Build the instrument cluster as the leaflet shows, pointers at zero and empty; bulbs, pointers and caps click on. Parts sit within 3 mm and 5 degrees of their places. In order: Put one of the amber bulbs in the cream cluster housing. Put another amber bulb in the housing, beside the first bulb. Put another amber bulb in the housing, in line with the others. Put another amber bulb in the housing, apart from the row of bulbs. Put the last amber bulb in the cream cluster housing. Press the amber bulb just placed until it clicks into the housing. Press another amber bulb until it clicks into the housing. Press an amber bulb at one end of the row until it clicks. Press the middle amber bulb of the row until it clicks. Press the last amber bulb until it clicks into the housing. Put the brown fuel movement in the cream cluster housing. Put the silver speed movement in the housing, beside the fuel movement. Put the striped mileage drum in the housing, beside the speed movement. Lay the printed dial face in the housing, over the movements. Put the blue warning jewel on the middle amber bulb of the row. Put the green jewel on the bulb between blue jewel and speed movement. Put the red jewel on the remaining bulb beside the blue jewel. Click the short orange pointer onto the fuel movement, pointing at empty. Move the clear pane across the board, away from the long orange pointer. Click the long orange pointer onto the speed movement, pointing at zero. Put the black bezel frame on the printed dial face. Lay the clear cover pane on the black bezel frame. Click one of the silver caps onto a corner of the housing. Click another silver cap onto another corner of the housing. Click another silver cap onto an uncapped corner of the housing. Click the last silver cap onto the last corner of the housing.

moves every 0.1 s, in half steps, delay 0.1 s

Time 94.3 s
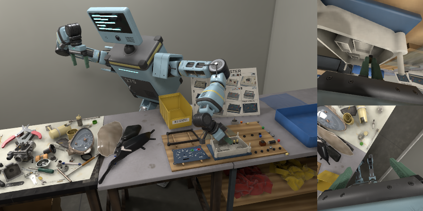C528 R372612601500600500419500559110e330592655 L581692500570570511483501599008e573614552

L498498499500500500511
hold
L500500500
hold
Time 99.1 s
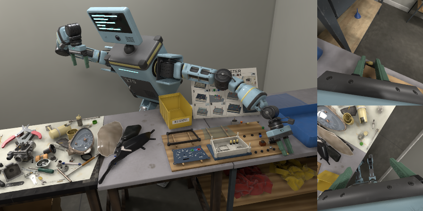C528 R372612601500600500419500559110e330592655 L645700480525573437407500463028e582634568

L500502500500500500497
hold
L500502500500500500497
hold
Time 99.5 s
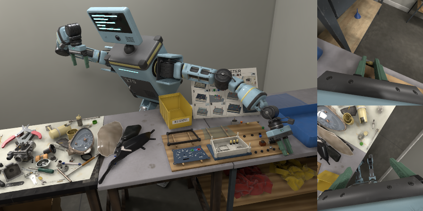C528 R372612601500600500419500559110e330592655 L645700480525573437407500463023e582634568

L500502500502500499497
hold
L501496502
L501486502501500502497
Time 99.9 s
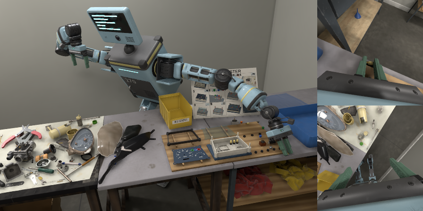C528 R372612601500600500419500559110e330592655 L645700480526573437407500463021e582633568

L499474509501498502500e511484524
L496466520501494502500
L495464533502488501500
L489478545504484501500
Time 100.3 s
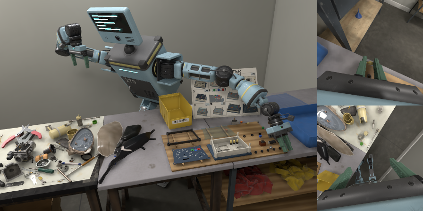C528 R372612601500600500419500559110e330592655 L645694483527574439409499459020e586625575

L486492557502482501500
L487496560503482503500
L488498556503482503500
L487500552502482501500
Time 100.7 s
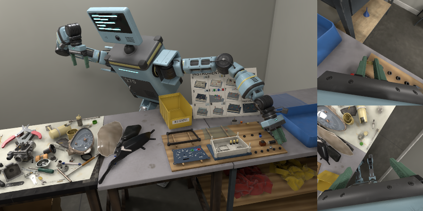C528 R372612601500600500419500559110e330592655 L642691495534576445415500447020e586609580

L488502550502482501500
L490502549502484501500
L490502549502484501500
L489500547502484501500
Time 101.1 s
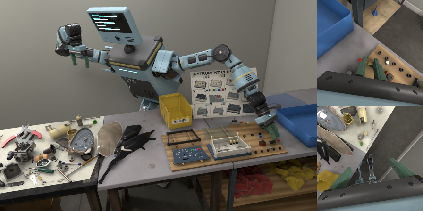C528 R372612601500600500419500559110e330592655 L639691504540577449421500438020e581598576

L491500545502486499500
L491502545502486499500
L487502560502480499500e464470465
L482500583501472498500
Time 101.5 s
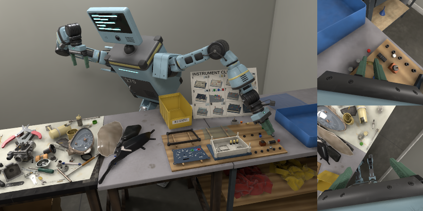C528 R372612601500600500419500559110e330592655 L637691514545577455429501430020e573589566

L480500598499468496500
L479500603499466496500
L480500598498468494500
L483502587498472494500
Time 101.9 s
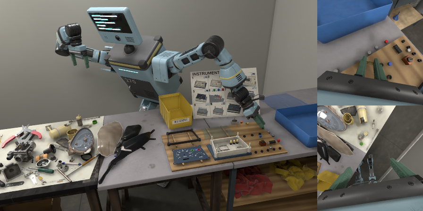C528 R372612601500600500419500559110e330592655 L632691534556576466447501415020e564583557

L486508565499478496500
L491518540499486498500
L494528523499492498500
L499528509
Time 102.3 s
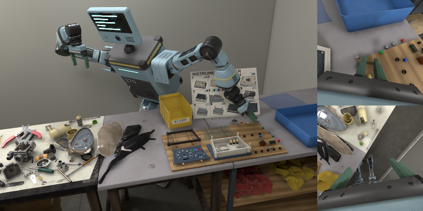C528 R372612601500600500419500559110e330592655 L629694549563573475462501407020e562586553

L500520500
L499510498
hold
L500500500
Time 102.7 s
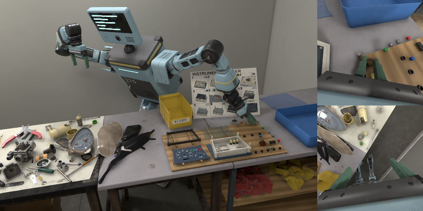C528 R372612601500600500419500559110e330592655 L629698550564573476463501407020e563588552

L500500500500500500505
hold
hold
L500494500
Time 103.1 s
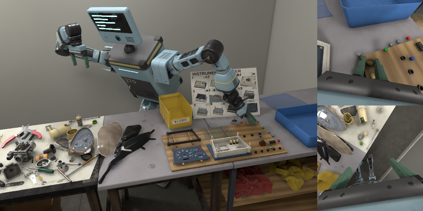C528 R372612601500600500419500559110e330592655 L629698550564573476463501407025e563588552

L500484500
L500474500501496504500
L500470500500488506500
L500476500501478510500
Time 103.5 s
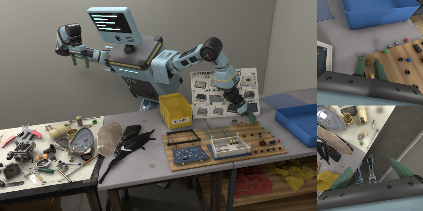C528 R372612601500600500419500559110e330592655 L629693550563574478467501406025e560583554

L498490501502466514500
L498498501503458516500
L498500501502452514500
L498500501504448511500
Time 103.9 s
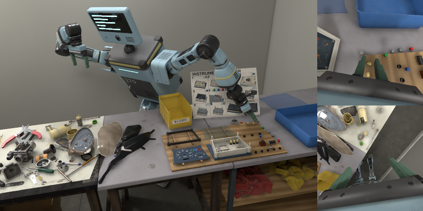C528 R372612601500600500419500559110e330592655 L629691550558581498497500400025e555582549

L498500501505448509500
L498500499506448506500
L496502501507448502500
L496502501508448500500
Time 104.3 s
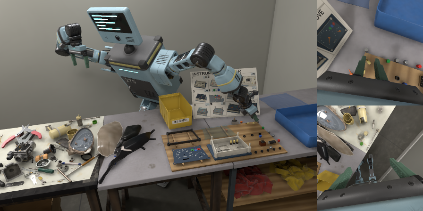C528 R372612601500600500419500559110e330592655 L628691550551584520532504405025e548588540

L496502501509448495500e474566458
L497500503512448492500
L499500502514450490500
L498500501514452485500
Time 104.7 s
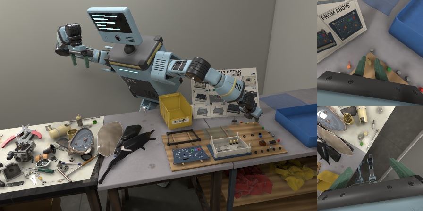C528 R372612601500600500419500559110e330592655 L627692550540578548570509429025e541607528

L499500502515452481500
L499500502515456481500
L498500501514464483500
L498500501510474486500
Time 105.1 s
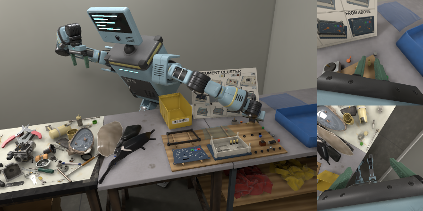C528 R372612601500600500419500559110e330592655 L626692550532568566588504454025e542618527

L499500502507484489500
L498502501505492494500e510502505
L500506500
L500508500
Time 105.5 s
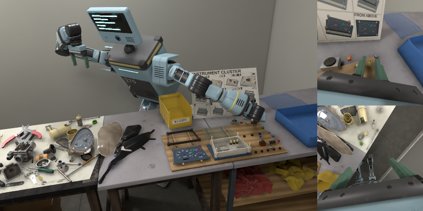C528 R372612601500600500419500559110e330592655 L626693550528562573593500464025e544624528

hold
hold
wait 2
L502510499500500500493e512500505
L501520498e515500508
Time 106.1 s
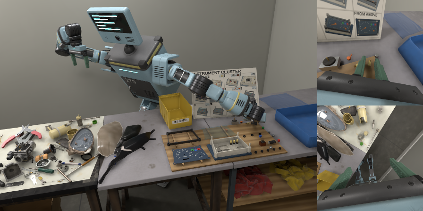C528 R372612601500600500419500559110e330592655 L626694550528562573593501464025e546624528

L502522499
L500518500
L500512500e510500505
L500508500e510496505
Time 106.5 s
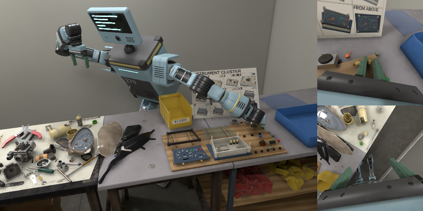C528 R372612601500600500419500559110e330592655 L626698550528562573593501464018e547625529

Le505496503
L499504498
L499504498
hold
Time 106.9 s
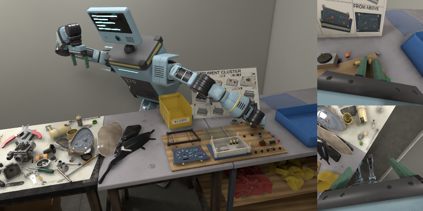C528 R372612601500600500419500559110e330592655 L626698550528562573593500464018e548624530

L500504500498500501492
hold
L500504500498500501494
L500504500498500501496
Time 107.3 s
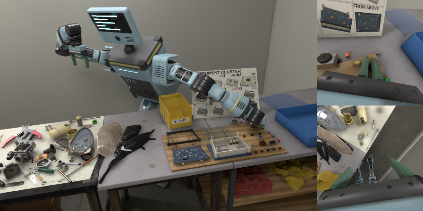C528 R372612601500600500419500559110e330592655 L626698550528562573593500464009e548624530

hold
hold
L499502498500500500497
L499492498500500500497
L499478498498500501497
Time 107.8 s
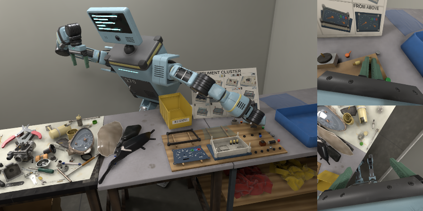C528 R372612601500600500419500559110e330592655 L626698550528562573593500464009e548624530

L493454492495500504497
L486436481487500506497
L474436462476500510497
L462446445464500513497
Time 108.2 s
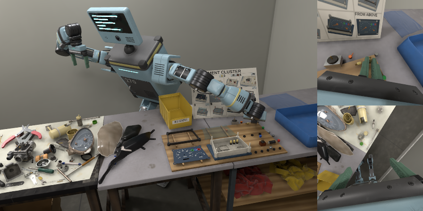C528 R372612601500600500419500559110e330592655 L625689548527567570593500463009e545615529

L451466429453500519497
L442486420448498520497
L441496416446498521497
L440498414446500521497
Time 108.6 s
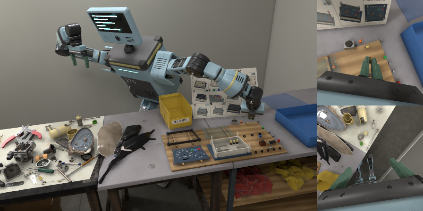C528 R372612601500600500419500559110e330592654 L614681533517589543593500464009e541596532

L440500414444500521497
L441500416444500521497
L443500415446500521497
L441500416446500521497
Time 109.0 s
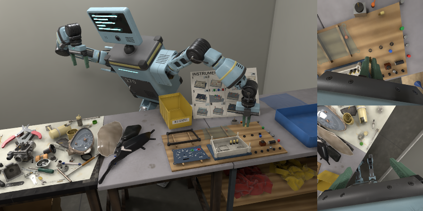C528 R372612601500600500419500559110e330592654 L601680514501600502593500464008e544581542

L441502416444500521497
L441502416444500521497
L447504424450500520497
L455510436459500517497
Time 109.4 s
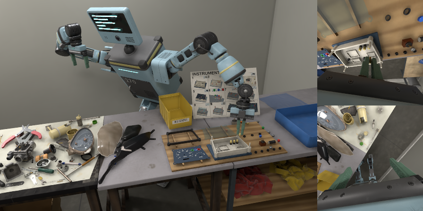C528 R372612601500600500419500559110e330592655 L588680496485591461593499464008e556577555

L467528454470500511497
L479542473481500506497
L490540488490500503497
L497530497
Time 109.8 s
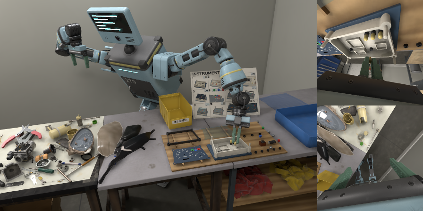C528 R372612601500600500419500559110e330592655 L581685485478577441593499464008e569586563

L500516500
hold
hold
hold
hold
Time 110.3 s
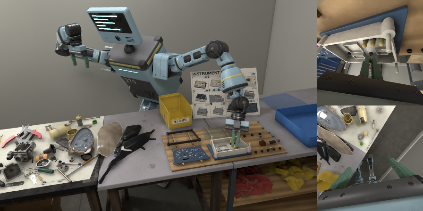C528 R372612601500600500419500559110e330592655 L581689485478576439593499464008e571589563

L501504502
L501510502502500499500
L502510499
L502504499
L501502502
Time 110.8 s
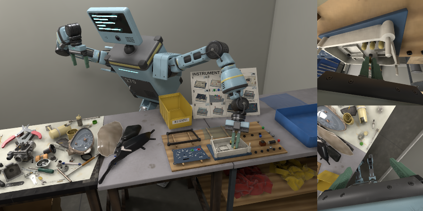C528 R372612601500600500419500559110e330592655 L581691485478577440593499464008e571590563

hold
L498500501
L498502499
L499502498
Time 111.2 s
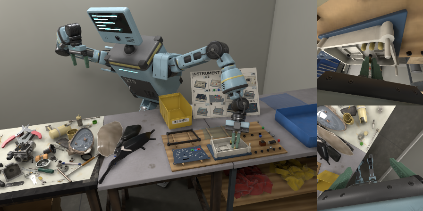C528 R372612601500600500419500559110e330592655 L581691485478577440593499464008e572590563

hold
L502500499
hold
L500502500
L500504500
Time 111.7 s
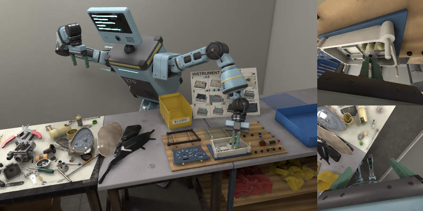C528 R372612601500600500419500559110e330592655 L581691485478577440593499464008e571591562

hold
hold
hold
L500500500500500500510
L500500500500500500507
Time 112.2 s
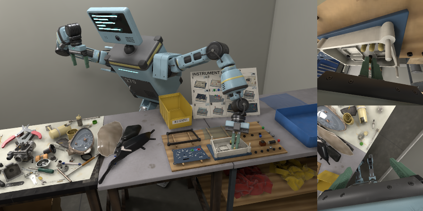C528 R372612601500600500419500559110e330592655 L581692485478577440593499464008e572591562

hold
hold
L500496500
L500486500
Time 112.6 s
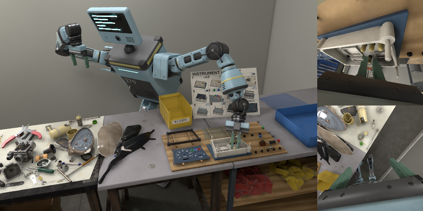C528 R372612601500600500419500559110e330592655 L581692485478577440593499464015e572591562

L502468506499502498500
L506450513501506496500
L515446527506510492500
L524458545510516484500
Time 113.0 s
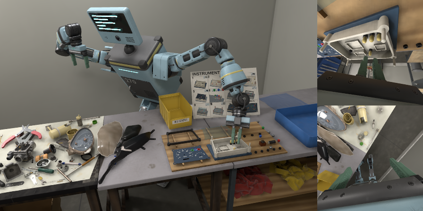C528 R372612601500600500419500559110e330592655 L582683487478578441592497461015e569585564

L536474562513524479500
L544490576514530477500
L549498583517534474500
L549502585518534476500
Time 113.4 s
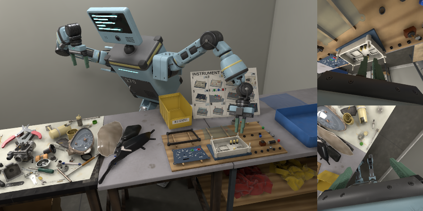C528 R372612601500600500419500559110e330592655 L590679502481586453582487444015e564577566

L550502587518536478500
L550500587518538478500
L549500585519536480500
L550500587522538483500
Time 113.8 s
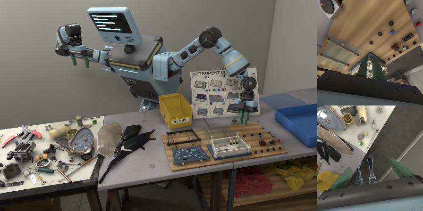C528 R372612601500600500419500559110e330592655 L601679521487595470560483422015e563574568

L550500587522538483500
L549502585521538485500
L546512580519536488500
L540528567518530490500
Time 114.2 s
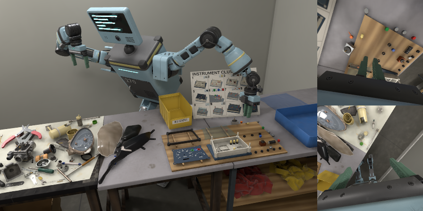C528 R372612601500600500419500559110e330592655 L612679540493599488533491406015e563573569

L528544550515522493500
L518556532510514497500
L512552517506508498500
L504538505
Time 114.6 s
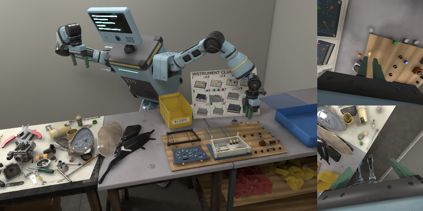C528 R372612601500600500419500559110e330592655 L618689550496600499518499402015e568580568

L500522500
hold
hold
hold
hold
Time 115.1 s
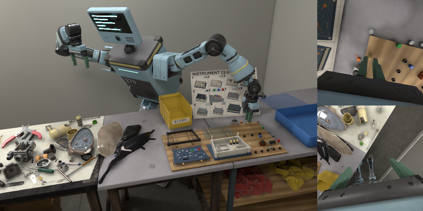C528 R372612601500600500419500559110e330592655 L618693550496600499518500402015e570583567

hold
L500504500499486498503
L501508502499474498500
L498514501500480500500
L500518500
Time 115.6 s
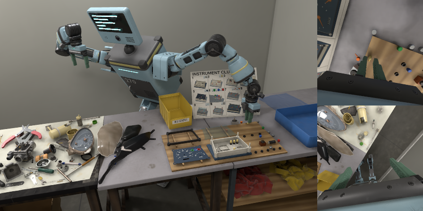C528 R372612601500600500419500559110e330592655 L618695550497600499530499405018e570584565

L500518500
L500516500
L500512500
L500508500
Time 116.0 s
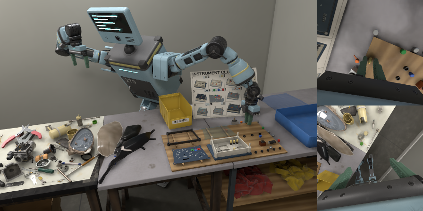C528 R372612601500600500419500559110e330592655 L618699550497600498530499405018e571587565

L500504500
hold
hold
L500500500500500500492
hold
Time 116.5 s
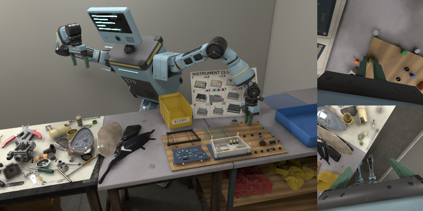C528 R372612601500600500419500559110e330592655 L618699550497600498530499405018e571587565

hold
L500500500500500500496
hold
hold
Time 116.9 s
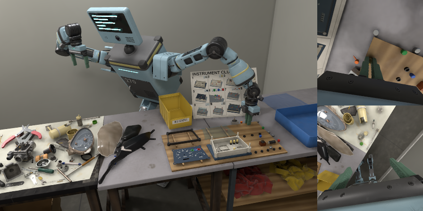C528 R372612601500600500419500559110e330592655 L618699550497600498530499405009e571587565

L499496498
L498486499500502500497
L493474498500508500497
L489464497499518498497
L479466494499530498497
